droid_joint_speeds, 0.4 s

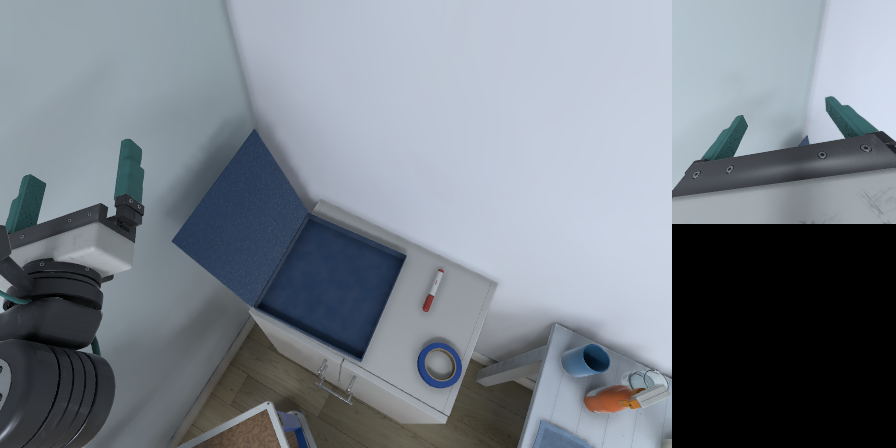R joints 50 -39 122 73 36 92, 567 -231 702, 96 -27 -7, -24 -93 27, 110. Camera 239 -365 1048, 40 -20 -89, -44 -90 1

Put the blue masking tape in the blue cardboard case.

[0.00, 0.05, 0.05, 0.00, 0.00, 0.02, 0.36]
